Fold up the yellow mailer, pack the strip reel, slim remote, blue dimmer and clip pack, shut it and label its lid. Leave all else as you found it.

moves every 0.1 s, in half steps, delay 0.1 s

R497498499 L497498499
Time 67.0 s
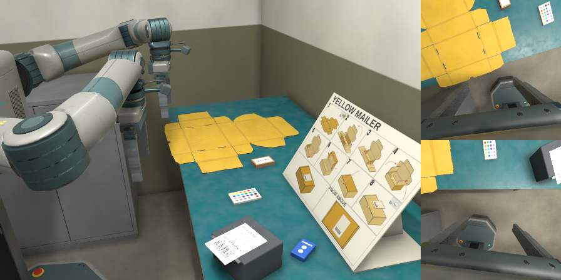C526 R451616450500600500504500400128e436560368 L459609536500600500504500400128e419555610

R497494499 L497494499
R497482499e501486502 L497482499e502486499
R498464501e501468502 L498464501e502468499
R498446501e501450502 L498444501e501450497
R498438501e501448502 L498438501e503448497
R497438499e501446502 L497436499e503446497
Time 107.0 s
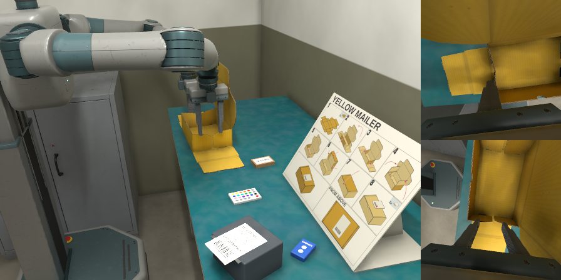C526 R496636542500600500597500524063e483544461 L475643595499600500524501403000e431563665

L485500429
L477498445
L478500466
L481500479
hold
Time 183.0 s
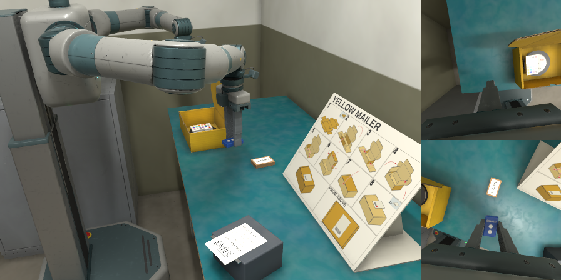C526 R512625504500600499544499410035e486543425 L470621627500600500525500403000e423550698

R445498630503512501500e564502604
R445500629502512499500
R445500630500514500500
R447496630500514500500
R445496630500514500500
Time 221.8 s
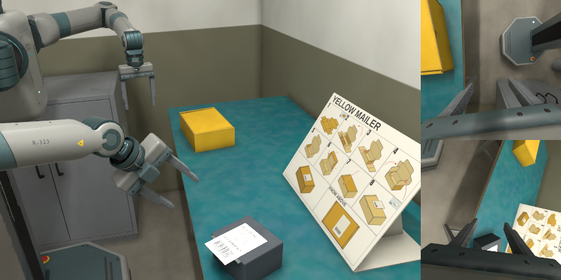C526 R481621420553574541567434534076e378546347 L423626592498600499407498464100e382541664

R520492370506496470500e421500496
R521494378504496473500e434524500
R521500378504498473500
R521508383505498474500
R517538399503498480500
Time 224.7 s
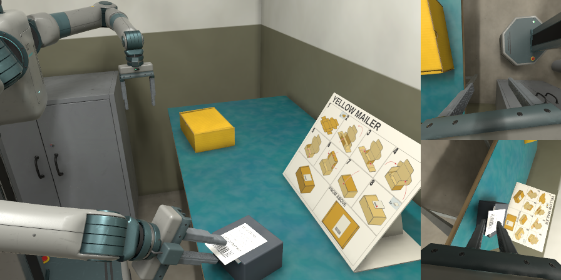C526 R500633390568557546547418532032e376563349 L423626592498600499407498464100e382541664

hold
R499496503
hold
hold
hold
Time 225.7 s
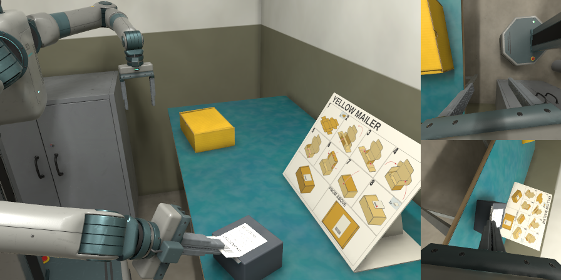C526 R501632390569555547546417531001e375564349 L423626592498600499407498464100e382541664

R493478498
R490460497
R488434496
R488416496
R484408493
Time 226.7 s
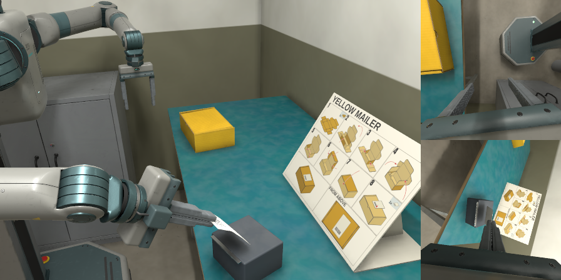C526 R497611388568558546548418532000e368556347 L423626592498600499407498464100e382541664

hold
hold
R502498544500504500500
R506498588498508501500
R509496619500508500500
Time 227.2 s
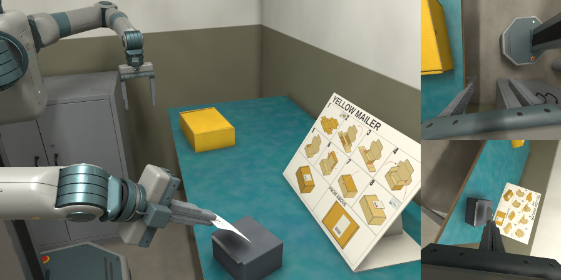C526 R497611390568558545548418532000e370553347 L423626592498600499407498464100e382541664

R508496619500508500500
R505496607502506499500e553478503 Le502498499
R505496601502506499500e549504505
R505496603502506499500e552528508
R508496609500508500500
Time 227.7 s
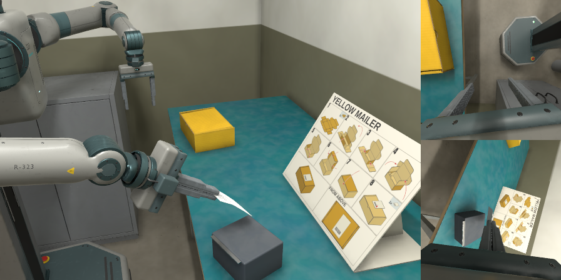C526 R499611413570558542550418529000e380549348 L423626592498600499407498464100e382540664

R510494620500510500500
R512494637499512498500
R513492649499512498500
R511492661501514497500
R508492664501514497500
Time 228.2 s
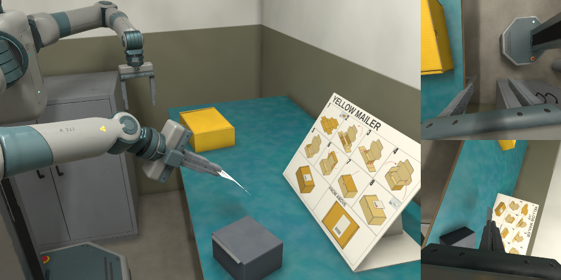C526 R502611440573558536552419526000e405549353 L423626592498600499407498464100e382540664

R502494666502514499500
R498494668502512499500
R494494667500512500500
R490496667500512500500e683486669
R485496667500512500500e668494690
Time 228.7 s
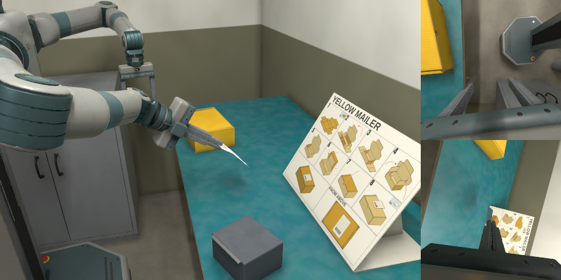C526 R503610474576558529554418521000e445544378 L423626592498600499407498464100e382540664

R481496666500510500500e646496701
R476498666e621504702
R474494665499504498500e599508700
R468494662e578512695
R464496662e561516691
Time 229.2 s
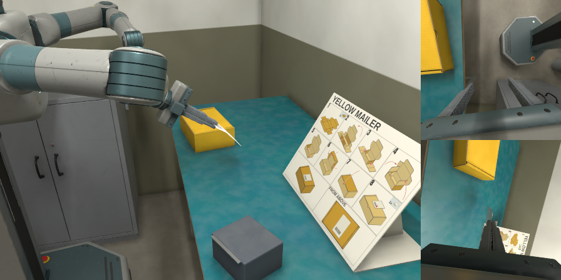C526 R500610509578557525555418518000e470544419 L423626592498600499407498464100e382540664

R461496661e543512689
R461496661e527510687
R459496661
R459496660
R459496660e490516667
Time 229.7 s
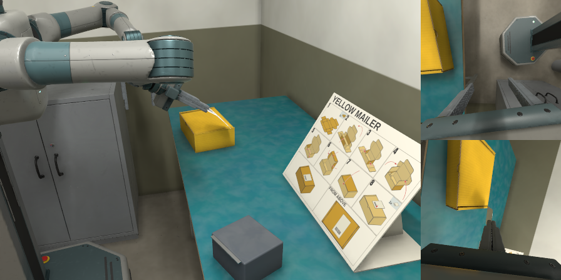C526 R492610543578557524555418518000e476547458 L423626593498600499407498464100e382540664

R463500643e482518646
R473516596e484518598
R486528546
R495532510
R499528496
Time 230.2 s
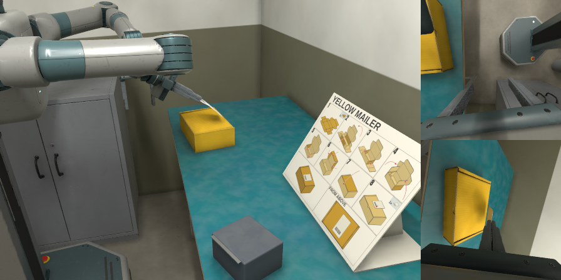C526 R487613565578557524555418518000e474551478 L423626593498600499407498464100e382540664

R494528496
R487530494
R483532494
R479536491
R477540490
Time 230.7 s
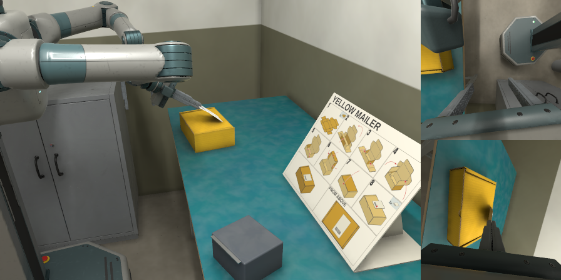C526 R485619565578557525554418518000e473556478 L423626593498600499407498464100e382540664

R479540491
R482538492
R484534493
R487530494e497518503
R490524495
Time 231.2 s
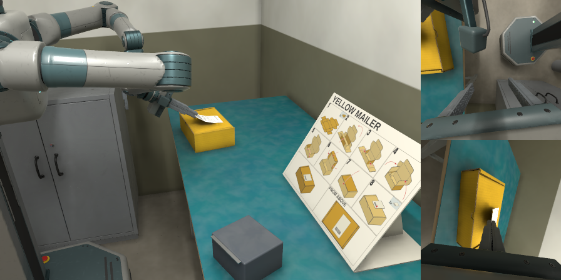C526 R481627564578557525554418518000e472562479 L423626593498600499407498464100e382540664

R494514496
R496506495500500500516
R497500497
hold
hold
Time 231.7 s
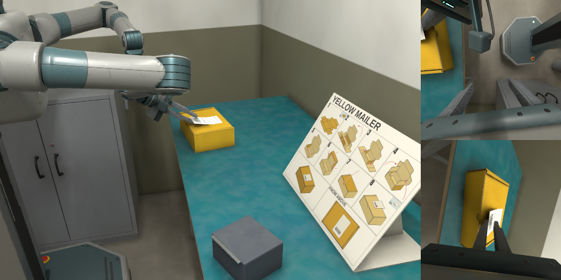C526 R481630563578557525554418518016e472563480 L423626593498600499407498464100e382540664

hold
R497496497
R489496494
R474492489
R460488485
R448482482
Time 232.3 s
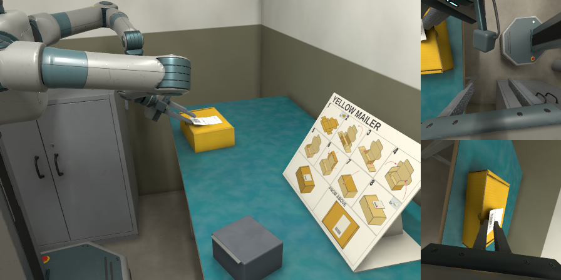C526 R477629562578557525554418518016e472564480 L423626593498600499407498464100e382540664

R450476483498500507500
R479468491490500530500
R516464502482502554530e519436456
R547470512478502571500
R560482517476500578500
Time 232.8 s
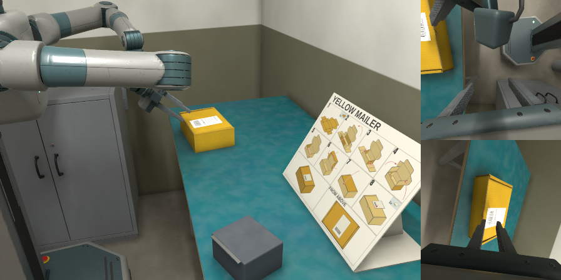C526 R475624561563576519572434524046e474556476 L423626593498600499407498464100e382540664

R566494520476500578500
R564496522478500577500
R559500520481500572500
R552500518482500565500
R539500513487500550500
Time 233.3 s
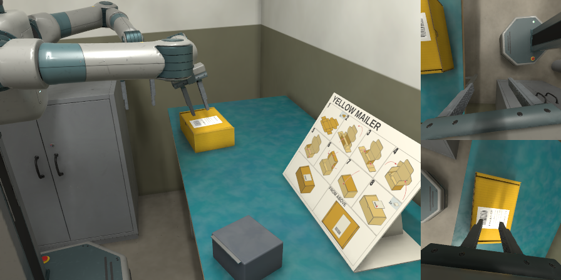C526 R489624566515599504594485530046e473552478 L423626593498600499407498464100e382540664

R522500507
R509498501498500511500
hold
hold
hold
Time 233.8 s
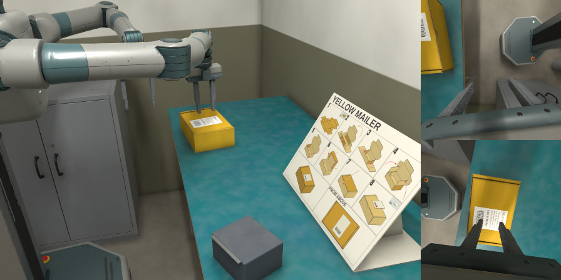C526 R492624567501600500595499530046e472553483 L423626592498600499407498464100e382540664

hold
hold
R499500496
R498500494
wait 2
R499498496
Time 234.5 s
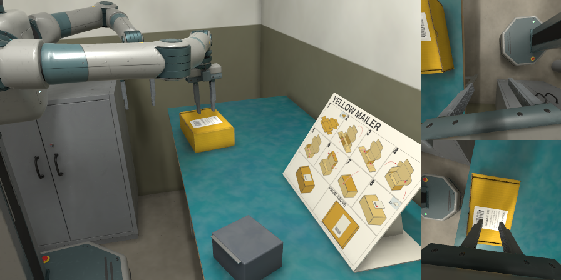C526 R492624566502600500595498530046e472553483 L423626593498600499407498464100e382540664

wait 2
R511526502
R523552508
R523566508
R515558505
R504536500
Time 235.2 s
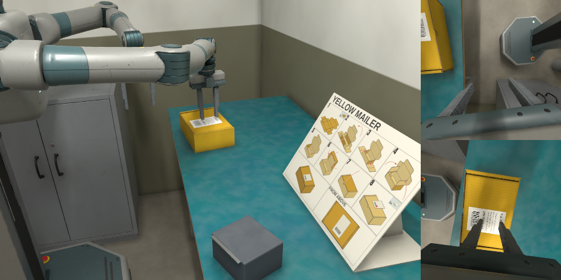C526 R495633568501600500595499530046e471559486 L423626593498600499407498464100e382540664

hold
R493498494
R489486494
R477490490e504488488
R470496488e504496488
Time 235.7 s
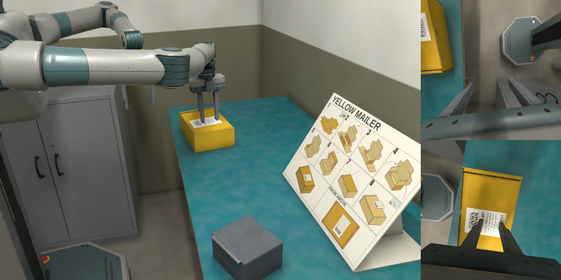C526 R494634568502600501595498530046e471559485 L423626593498600499407497464100e382540664

R470510488
R482514492
R494512496
R497506497
R494496496
R487486494
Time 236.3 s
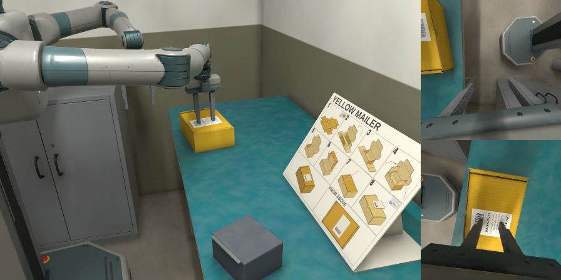C526 R491635567503600501595497530046e472559483 L423626592498600499407498464100e382540664

R477488490
R469496486
R472510487
R482516492
R492514497
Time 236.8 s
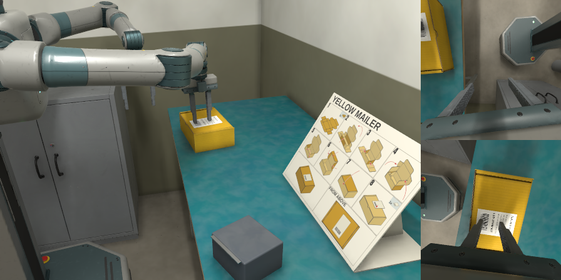C526 R486635565502600500595498530046e472560481 L423626592498600499407498464100e382540664

hold
hold
R497472493
R495434487499500503540
R494402468501500502540e513444467
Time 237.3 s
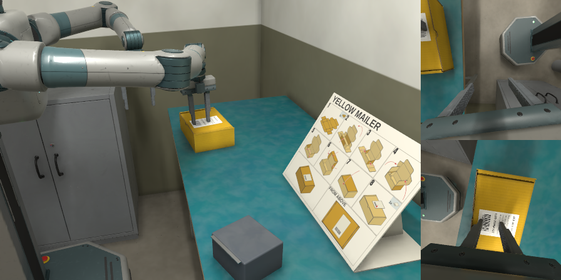C526 R486634565502600500595498530046e473558480 L423626593498600499407498464100e382540664

R489392449500500500540e515438451
R484398431500500500540e516442436
R481406424500500500540e514450430
R482410421499500503540e511452427 Le502502499
R484416425499500503521
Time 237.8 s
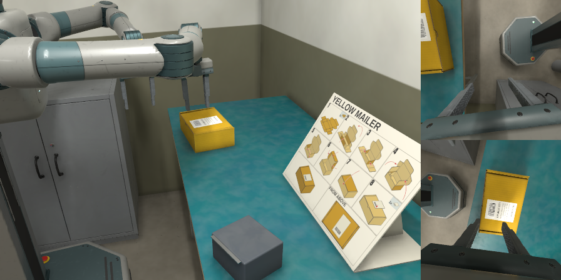C526 R484613554503600501595497530088e476546466 L423626592498600499407498464100e382540664

R489438444
R492466469
hold
hold
hold
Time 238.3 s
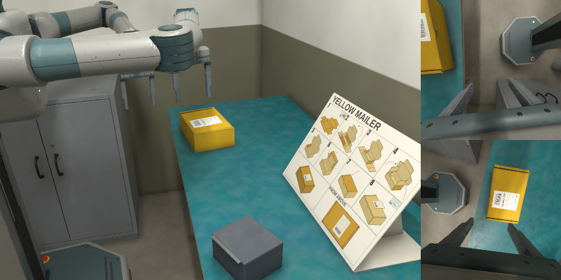C526 R482604545502600501595498530099e476542460 L423626592498600499407498464100e382540664

hold
hold
hold
hold
hold
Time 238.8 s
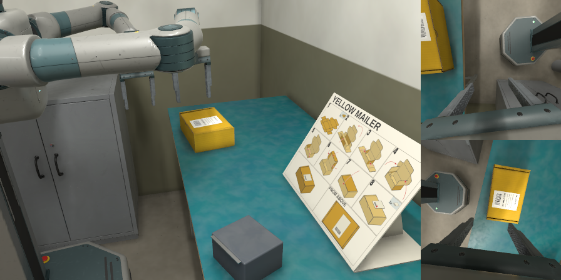C526 R482604545502600500595498530099e476542460 L423626592498600499407498464100e382540664

hold
hold
hold
hold
hold
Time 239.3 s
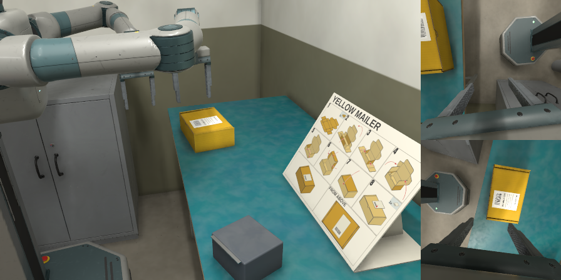C526 R482604545502600500595498530099e476542460 L423626593498600499407498464100e382540664

done
